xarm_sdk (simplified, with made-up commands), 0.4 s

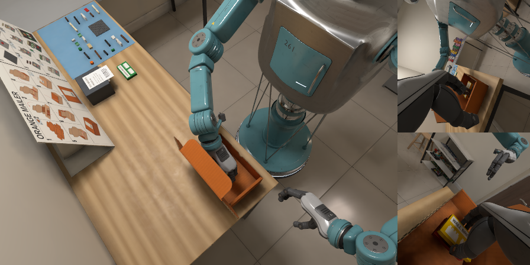R 526 80 48, 10 0 -99, -1 100 0, 47, tips 15 12 125, 21 74 125, 4 74 125. L 485 314 153, 29 -30 -91, 30 93 -22, 60, tips 15 -9 124, 21 -84 126, 4 -85 125. Base. Camera 728 265 892, -24 -38 -89, -77 63 -6
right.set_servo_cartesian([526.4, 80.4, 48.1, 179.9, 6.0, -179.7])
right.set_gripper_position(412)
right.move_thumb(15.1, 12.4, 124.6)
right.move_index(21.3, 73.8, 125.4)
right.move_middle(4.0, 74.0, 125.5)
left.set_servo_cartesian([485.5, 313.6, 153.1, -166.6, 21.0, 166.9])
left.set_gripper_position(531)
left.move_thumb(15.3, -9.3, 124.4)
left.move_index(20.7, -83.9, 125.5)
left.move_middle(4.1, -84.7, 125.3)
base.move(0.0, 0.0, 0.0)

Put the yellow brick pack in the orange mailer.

right.set_servo_cartesian([526.2, 80.6, 33.8, 179.8, 6.3, -179.9])
right.set_gripper_position(280)
right.move_thumb(15.9, 26.8, 122.8)
right.move_index(21.0, 64.4, 123.7)
right.move_middle(4.1, 69.1, 124.4)
left.set_servo_cartesian([485.4, 313.7, 153.1, -166.5, 21.0, 167.0])
left.set_gripper_position(533)
left.move_thumb(15.5, -9.6, 124.4)
left.move_index(20.7, -84.1, 125.5)
left.move_middle(4.1, -84.5, 125.3)
